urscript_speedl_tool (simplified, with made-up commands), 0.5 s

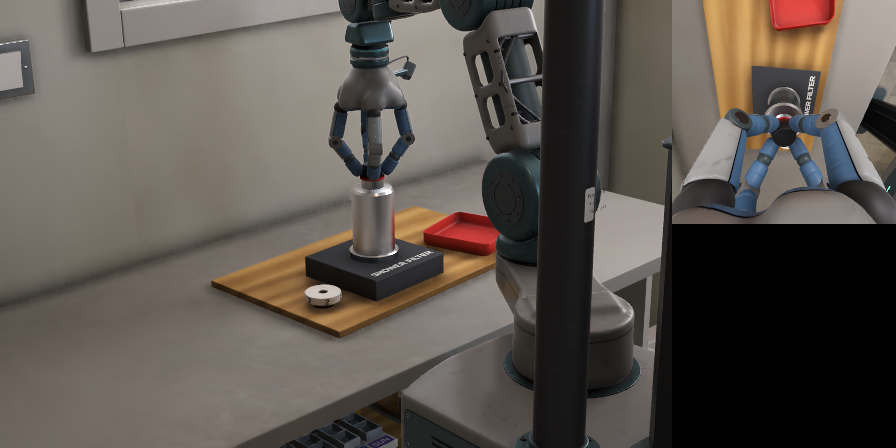R 40 502 1696, 0 100 0, 7 0 -100, 25, tips 0 -22 157, 22 0 157, 0 22 157, -22 0 157. Base. Camera 702, -1 33 94, 100 3 0

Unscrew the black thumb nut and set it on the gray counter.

speedl(in_tool([0.000, -0.002, -0.001, 0.01, -0.01, 1.86]), a=5)
rq_move(179)
set_thumb([0.000, -0.024, 0.001])
set_index([0.022, 0.000, 0.001])
set_middle([0.000, 0.021, 0.001])
set_ring([-0.023, 0.000, 0.001])
set_base([0.000, 0.000, 0.000])
